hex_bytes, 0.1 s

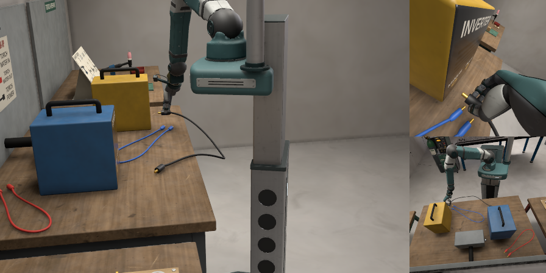R -195 576 2068, -21 96 -17, -8 15 99, 16, tips 15 33 123, 22 64 125, 4 64 126. Base. Camera 1507, -1 32 95, 100 3 0

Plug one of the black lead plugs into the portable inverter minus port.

7C88928207B98007F7FD9800800800800800800800800800800800800
